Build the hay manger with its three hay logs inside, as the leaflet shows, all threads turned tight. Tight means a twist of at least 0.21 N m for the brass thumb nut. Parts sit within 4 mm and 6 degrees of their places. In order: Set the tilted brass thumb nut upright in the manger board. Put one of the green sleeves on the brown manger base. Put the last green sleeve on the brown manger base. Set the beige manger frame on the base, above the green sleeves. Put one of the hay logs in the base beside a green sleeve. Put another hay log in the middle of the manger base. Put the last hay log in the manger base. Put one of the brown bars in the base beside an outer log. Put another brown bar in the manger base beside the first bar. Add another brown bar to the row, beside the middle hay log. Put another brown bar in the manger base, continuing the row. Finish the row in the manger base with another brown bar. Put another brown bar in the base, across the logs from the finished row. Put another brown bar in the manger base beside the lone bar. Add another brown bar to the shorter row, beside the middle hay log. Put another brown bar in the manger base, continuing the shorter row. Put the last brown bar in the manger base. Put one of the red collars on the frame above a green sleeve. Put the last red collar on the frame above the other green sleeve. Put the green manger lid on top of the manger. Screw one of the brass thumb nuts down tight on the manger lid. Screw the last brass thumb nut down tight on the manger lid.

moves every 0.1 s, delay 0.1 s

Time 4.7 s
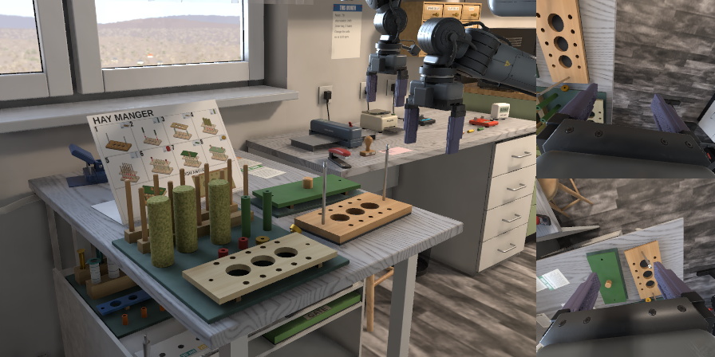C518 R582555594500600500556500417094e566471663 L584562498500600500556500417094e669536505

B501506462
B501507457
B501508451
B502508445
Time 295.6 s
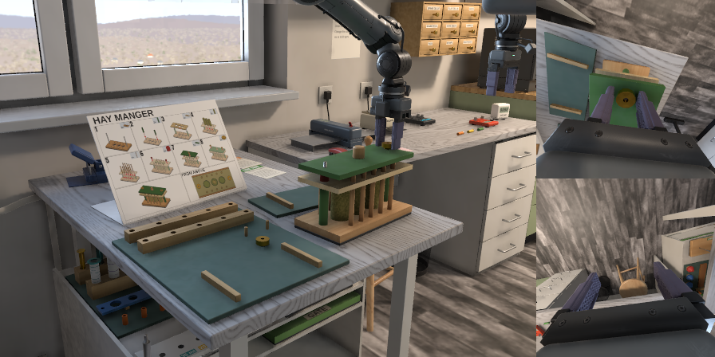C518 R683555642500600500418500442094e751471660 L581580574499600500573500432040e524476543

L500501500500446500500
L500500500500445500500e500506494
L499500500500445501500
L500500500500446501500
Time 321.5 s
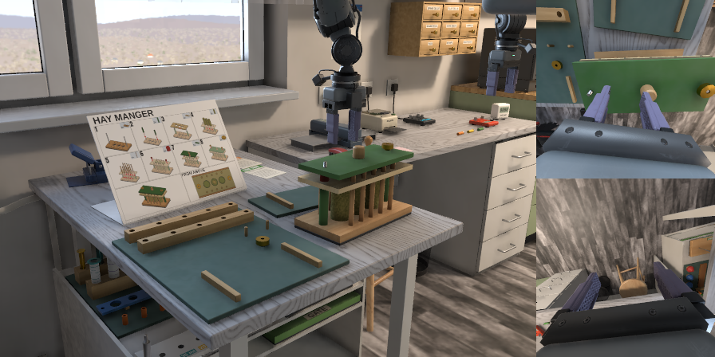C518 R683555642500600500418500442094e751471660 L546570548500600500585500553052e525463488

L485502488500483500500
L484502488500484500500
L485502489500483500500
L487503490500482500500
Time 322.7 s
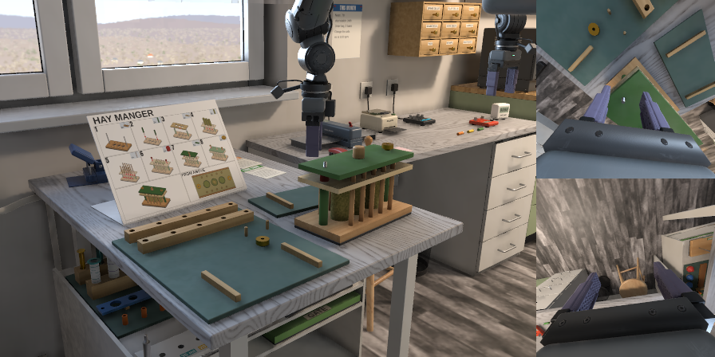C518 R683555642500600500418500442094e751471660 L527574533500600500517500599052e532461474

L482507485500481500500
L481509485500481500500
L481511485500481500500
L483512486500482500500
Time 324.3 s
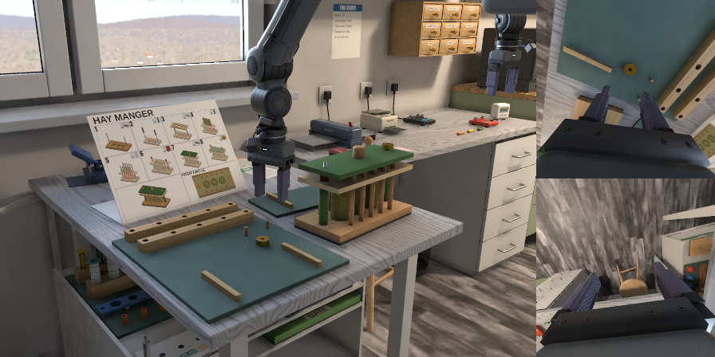C518 R683555642500600500418500442094e751471660 L502596514500600500417500555052e529465479

L493518494500496500500
L493523494
L494525496
L495524497
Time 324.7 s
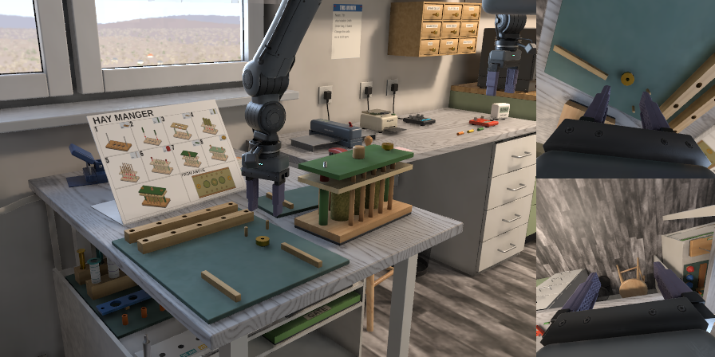C518 R683555642500600500418500442094e751471660 L499602512500600500412500548052e527469485

L497520498
L500515499
L500508500
hold
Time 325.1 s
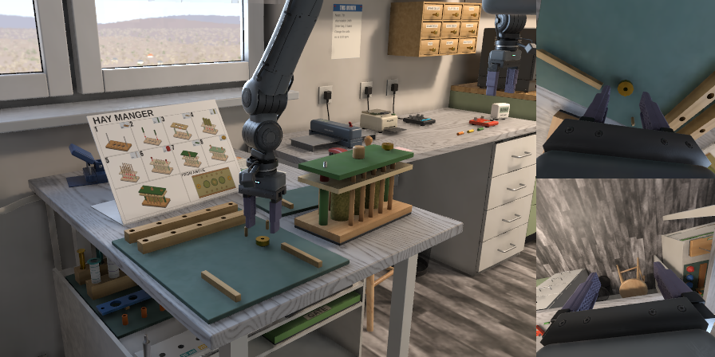C518 R683555642500600500418500442094e751471660 L498612511500600500412500548052e525475491

hold
L500500500
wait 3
L500505500
L500511500
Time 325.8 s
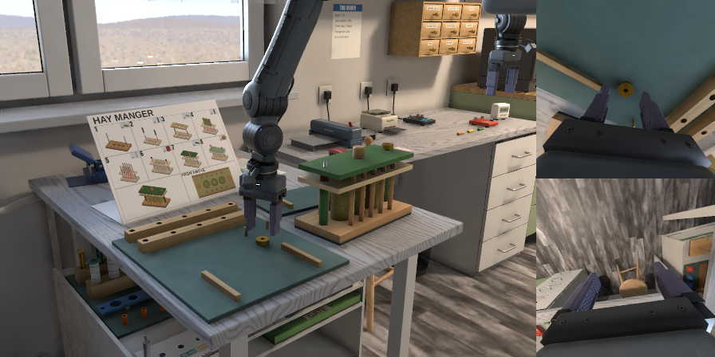C518 R683555642500600500418500442094e751471660 L498614511500600500412500548052e525476491

L500514500500499500500
L500514500
L499511500500500500500
L500508500
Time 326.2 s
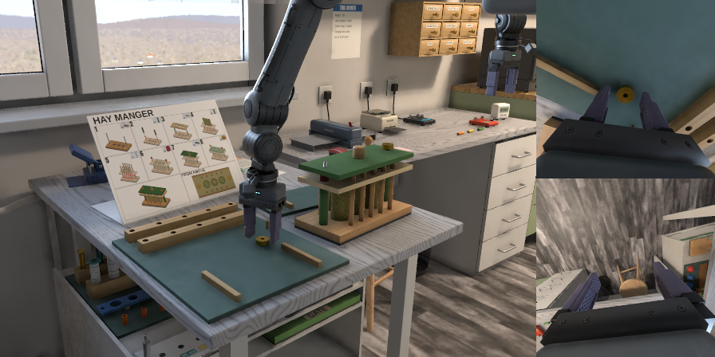C518 R683555642500600500418500442094e751471660 L498619511500600500412500547052e525480495

hold
L500501500
L499500500500500500471
hold
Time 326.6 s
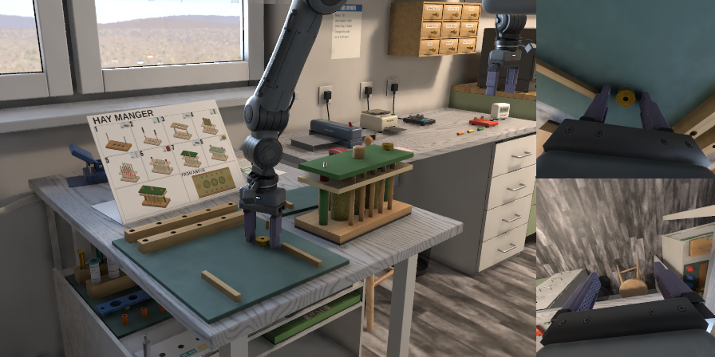C518 R683555642500600500418500442094e751471660 L498621511500600500412500548052e525482496

hold
hold
hold
hold
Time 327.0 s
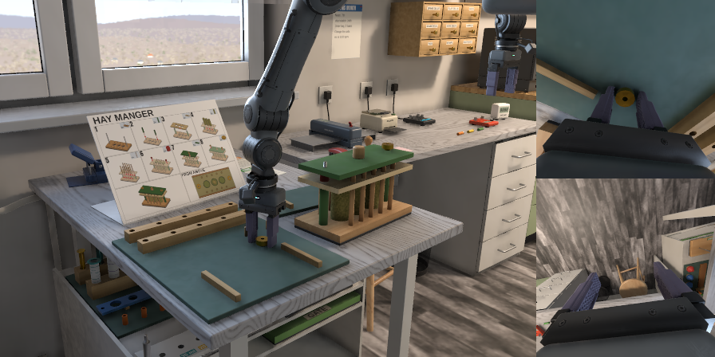C518 R683555642500600500418500442094e751471660 L498621511500600500412500548033e525482496

hold
hold
L500500500500500500493
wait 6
L500489500
L501475500
L503462501
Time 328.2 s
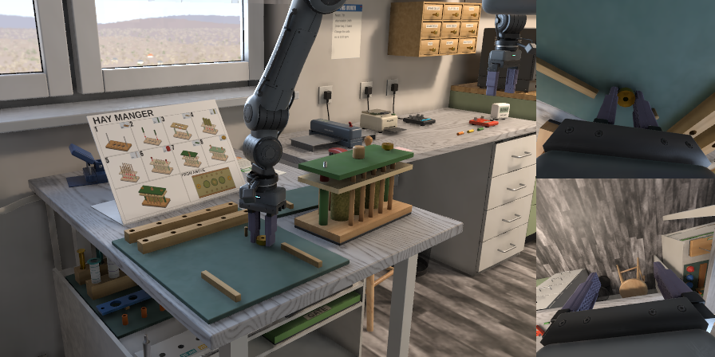C518 R683555642500600500418500442094e751471660 L498619511500600500412500548029e525481495

L509454505500499500500
L516454510500494500500
L522458514500489499500
L528460517500487499500
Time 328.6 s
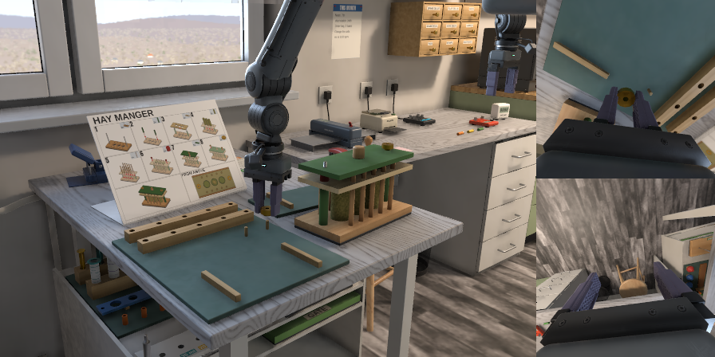C518 R683555642500600500418500442094e751471660 L502601513499600500410499544029e528468482

L532461519500486499500
L534462520500485499500
L534463520500485500500
L534464521500486500500
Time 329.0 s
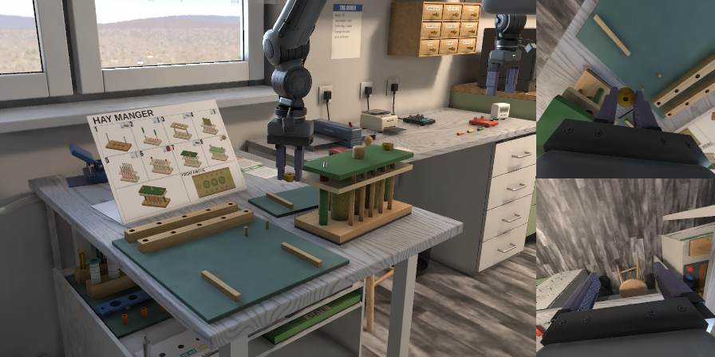C518 R683555642500600500418500442094e751471660 L515583521499600500403499524029e533460472

L534466521500486499500
L529473518500487499500
L523480513500489499500
L516490509500493499500
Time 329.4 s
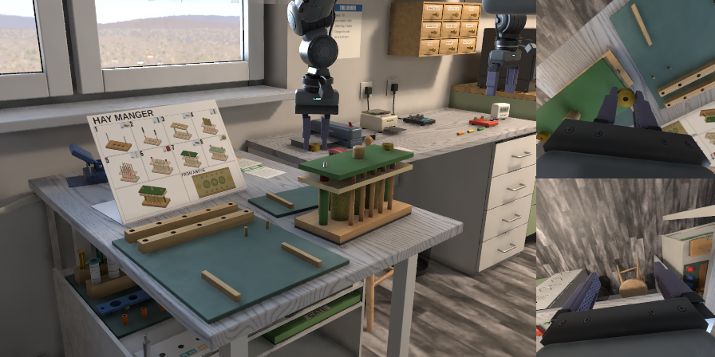C518 R683555642500600500418500442094e751471660 L528570528499600500400499506029e536458468

L511499506
L506506504500499500500
L503510502
L501508501
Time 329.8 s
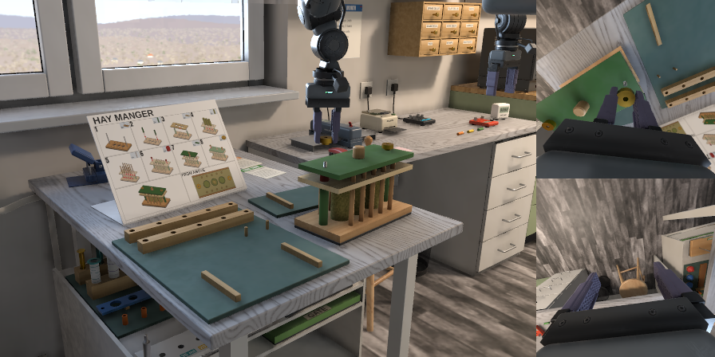C518 R683555642500600500418500442094e751471660 L535567532500600500400500497029e535458469

hold
hold
hold
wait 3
L499505500
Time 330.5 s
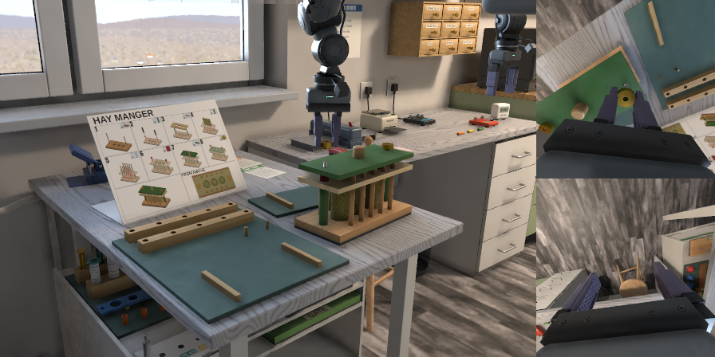C518 R683555642500600500418500442094e751471660 L535569532500600500400500497029e534459470

L499511500
L500514500
L500514501
L500511500
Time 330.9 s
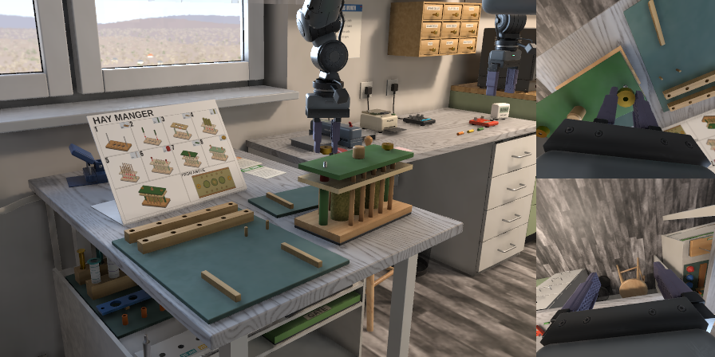C518 R683555642500600500418500442094e751471660 L535573532500600500400500497029e533460472

L500508500
L500506500
L500506500
L500506500
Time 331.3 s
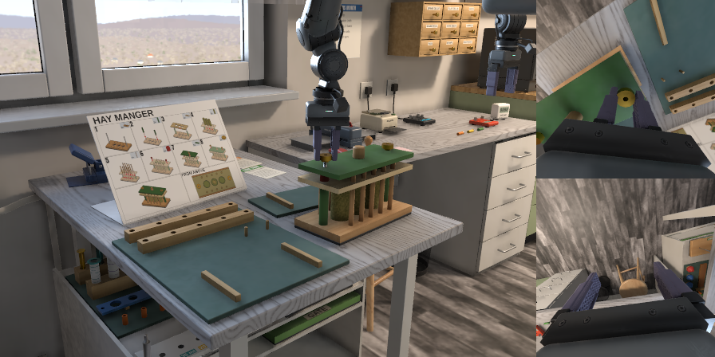C518 R683555642500600500418500442094e751471660 L535578532500600500400500497029e532461474

L499505500
L500503500
hold
L500500500
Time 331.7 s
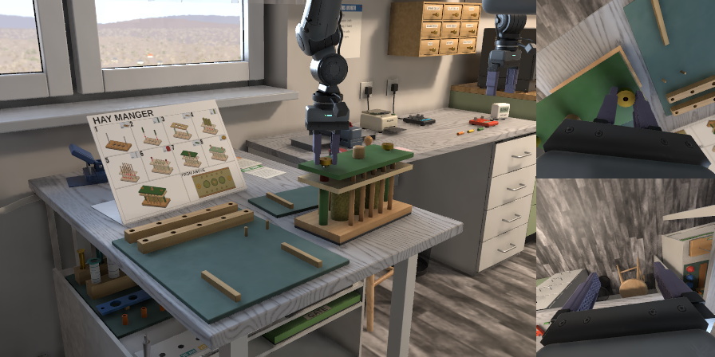C518 R683555642500600500418500442094e751471660 L535580532500600500400500497029e531462475

hold
L500500500499502500490
L500500500499514500500
L500500500500528500500
L500500500500540500500
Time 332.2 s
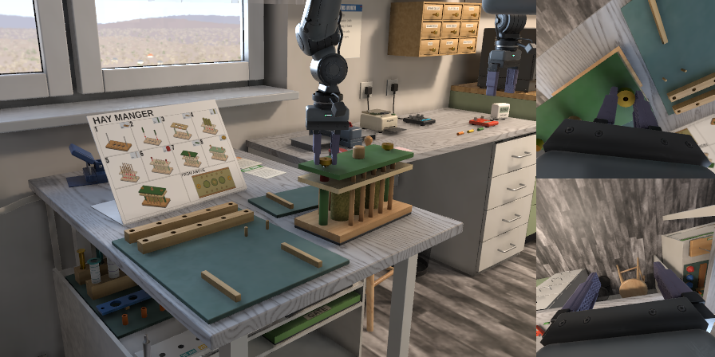C518 R683555642500600500418500442094e751471660 L535580532500600500400500506029e531462476

L500500500500550500500
L500500500500553500500
L500500500500554500500
L500500500500554500500
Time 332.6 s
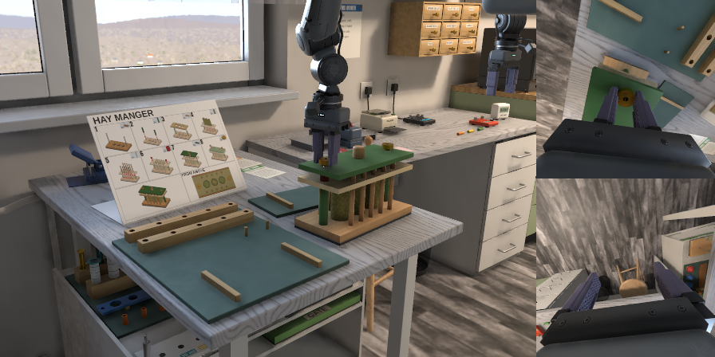C518 R683555642500600500418500442094e751471660 L535580532500600500428500569029e531462475

L499500500500554500500
L499500500500554500500
L499500500499554500500
L499500500499554500500
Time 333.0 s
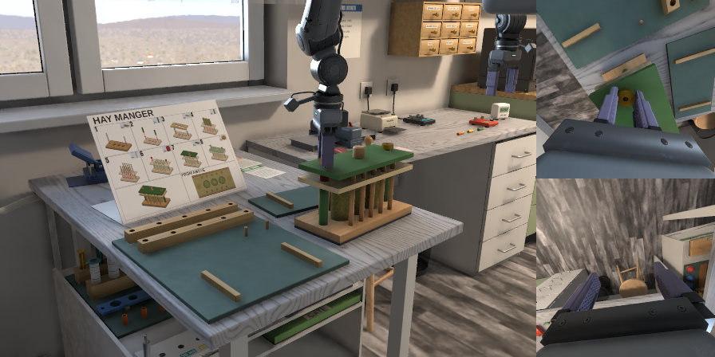C518 R683555642500600500418500442094e751471660 L535580532500600500502500600029e531462475

L499500500500555500500
L499500501500555500500
L499500501500554500500
L500500501500554500500
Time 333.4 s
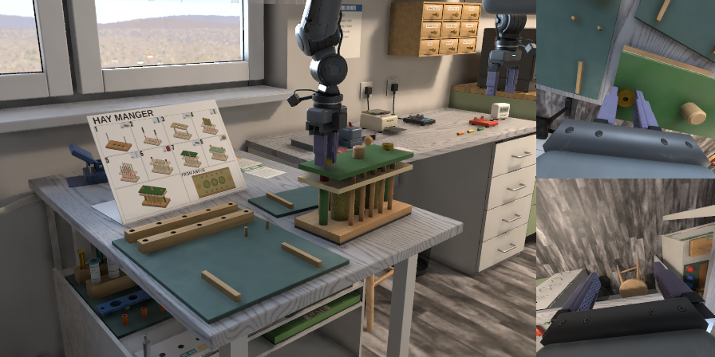C518 R683555642500600500418500442094e751471660 L535580532500600500575500566029e531462475

L500500501500554500500
L500500501500554500500
L500500501500554500500
L500500501500554500500
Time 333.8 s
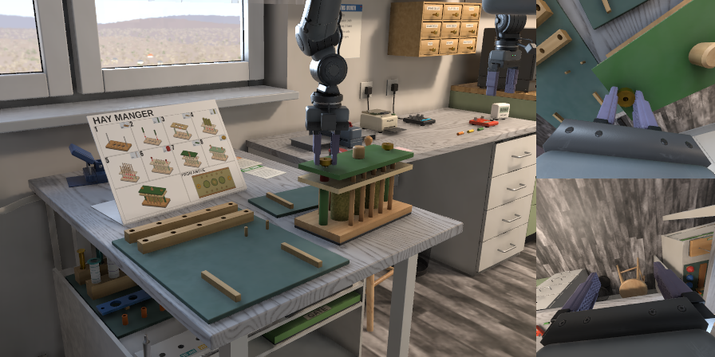C518 R683555642500600500418500442094e751471660 L535580532500600500600500500029e531462475

L500500501500553500500
L500500501500546500500
L500500501500535500500
L500500501500519500500
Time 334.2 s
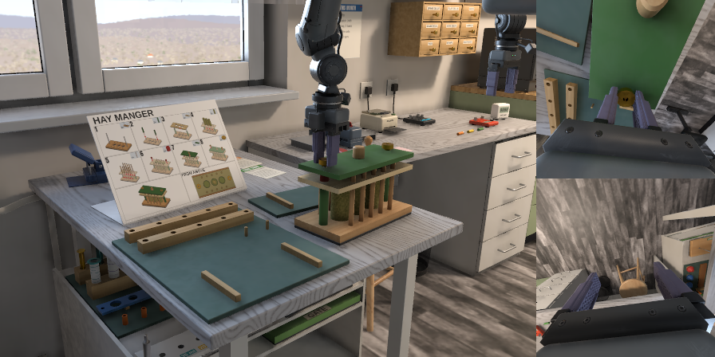C518 R683555642500600500418500442094e751471660 L534580532500600500564500423029e531462475

L500500501500506500500
hold
hold
L500500501500500500511
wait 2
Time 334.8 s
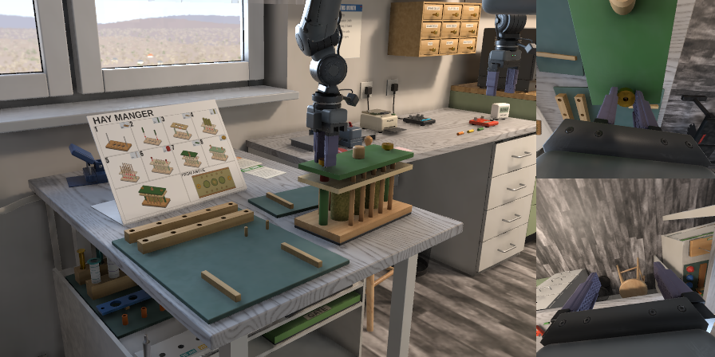C518 R683555642500600500418500442094e751471660 L534580532500600500550500413029e531462476

hold
hold
hold
L500500499500493500500
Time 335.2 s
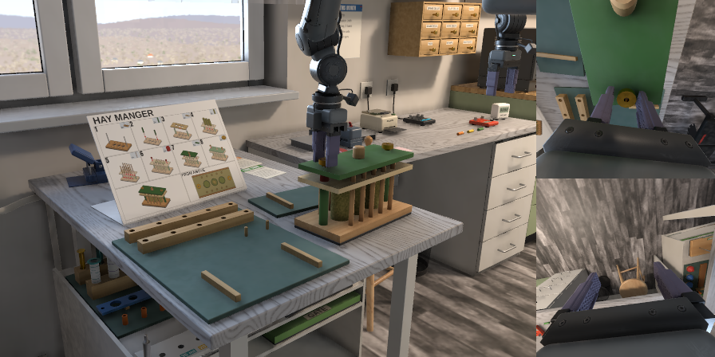C518 R683555642500600500418500442094e751471660 L535580533500600500550500413040e531462476

L500500499500479500500
L500500499500465500500
L500501500500454500500
L500501500500448500500
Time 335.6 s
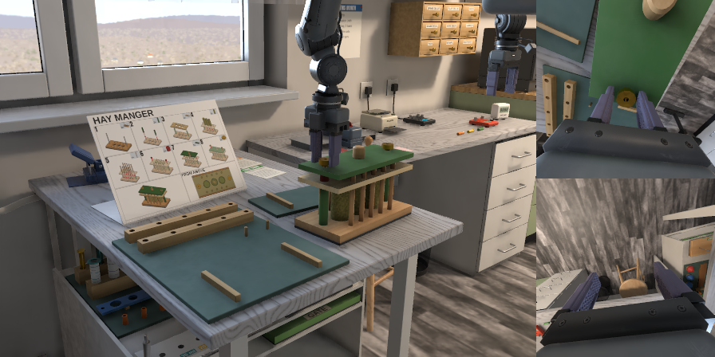C518 R683555642500600500418500442094e751471660 L534580532500600500579500439040e531462475

L500500500500446500500
L500499500500445500500
L500500500500445500500
L500500500500446500500
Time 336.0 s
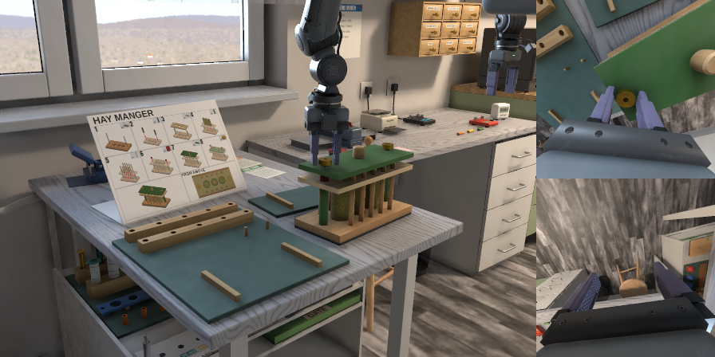C518 R683555642500600500418500442094e751471660 L534580533500600500599500517040e531462475

L500500500500446500500
L500500500500445500500
L500500500500445500500
L500500500500446500500
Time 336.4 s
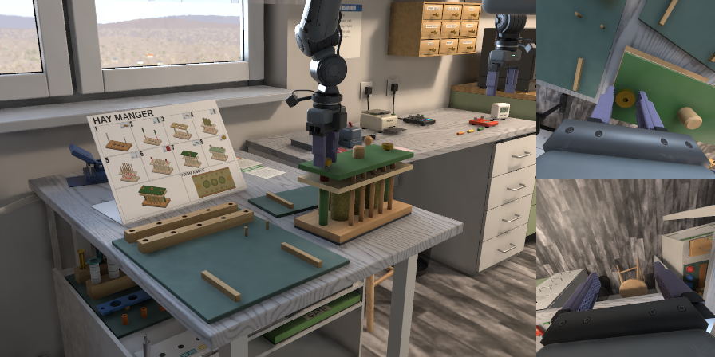C518 R683555642500600500418500442094e751471660 L534580532500600500554500584040e531462475

L500500500500446500500
L500500500499446500500
L500500500499445500500
L500500500500445500500
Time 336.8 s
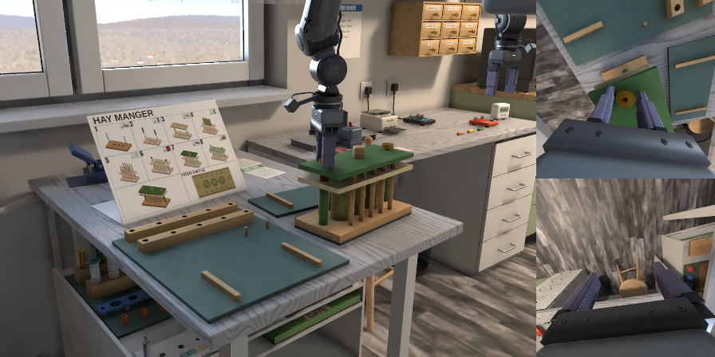C518 R683555642500600500418500442094e751471660 L534580533500600500474500597040e531462476

L500500500500445500500
L500500500500446500500
L500500500500446500500
L500500500500445500500
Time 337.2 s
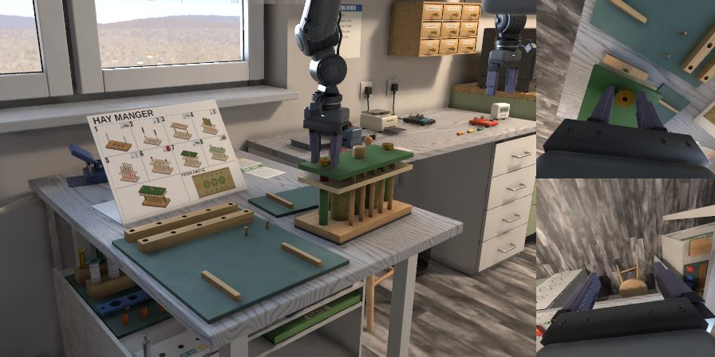C518 R683555642500600500418500442094e751471660 L534580533500600500411500546040e531462476

L500500500500445500500
L500500500500446500500
L500500500500446500500
L500500500500446500500
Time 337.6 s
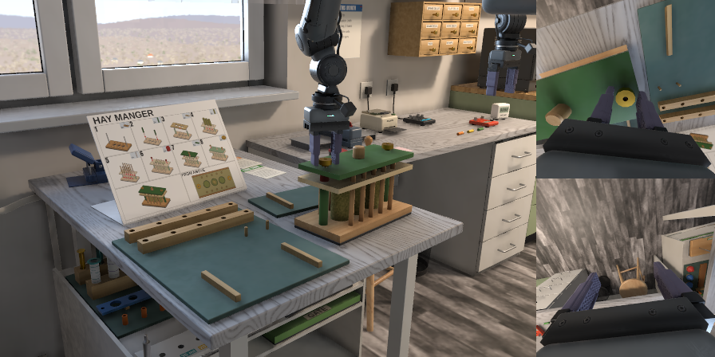C518 R683555642500600500418500442094e751471660 L534580532500600500406500465040e531462476

L500500500500445500500
L500500500500450500500
L501500500500459500500
L501500500500473500500
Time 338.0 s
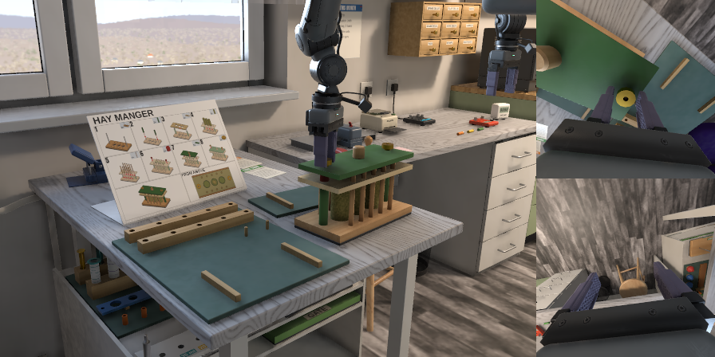C518 R683555642500600500418500442094e751471660 L534580532500600500458500409040e531462476

L500500500500488500500
hold
hold
L500500500500501500477
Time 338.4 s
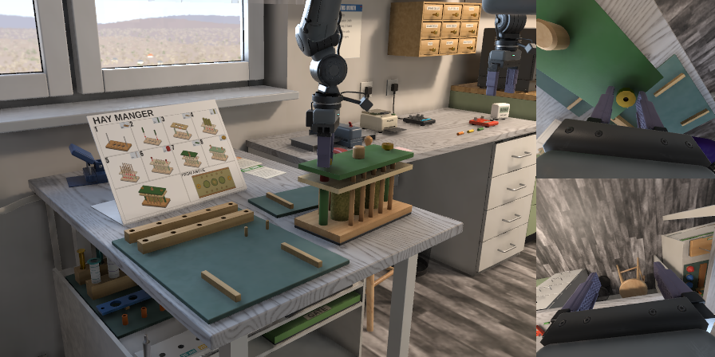C518 R683555642500600500418500442094e751471660 L535580532500600500474500403040e531462476

hold
hold
hold
hold
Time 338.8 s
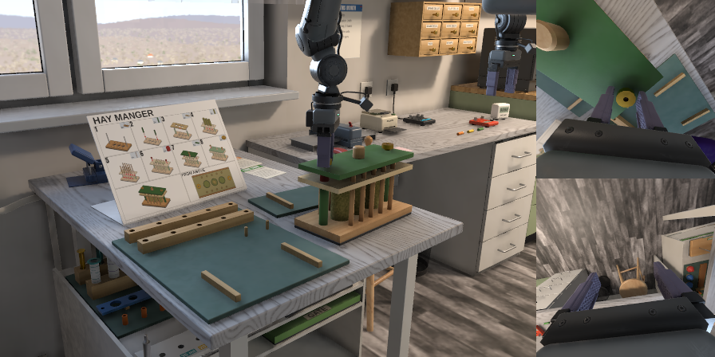C518 R683555642500600500418500442094e751471660 L535580532500600500474500404039e531462476

hold
hold
hold
L500500500500507500500
L500500500500521500500
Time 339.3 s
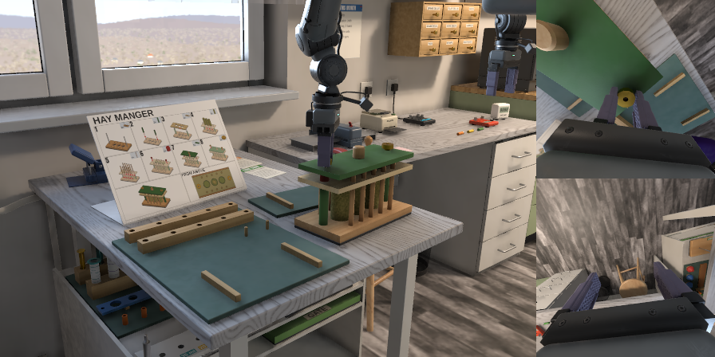C518 R683555642500600500418500442094e751471660 L534580532500600500472500404029e531462476

L500500500500535500500
L500500500500546500500
L500500500500552500500
L500500500500554500500
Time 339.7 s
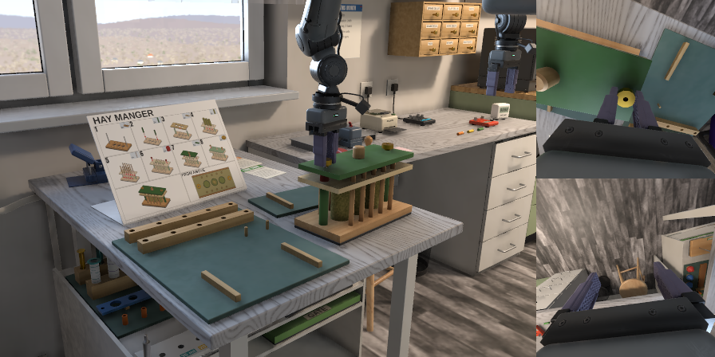C518 R683555642500600500418500442094e751471660 L535580532500600500424500435029e531462476

L500500500500555500500
L500500500500555500500
L500500500500554500500
L500500500500554500500
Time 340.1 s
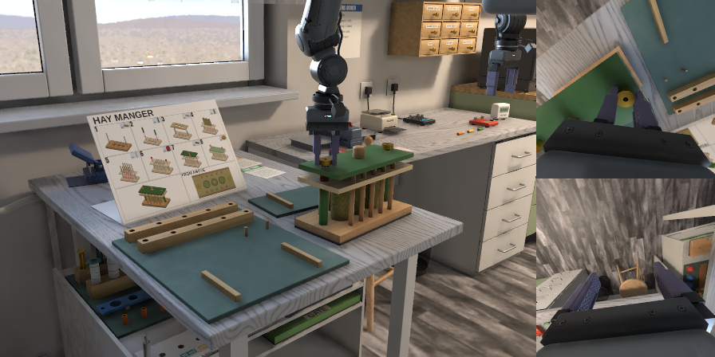C518 R683555642500600500418500442094e751471660 L535580532500600500401500512029e531462475

L500500500500555500500
L500500500500555500500
L500500500500554500500
L500500500500554500500
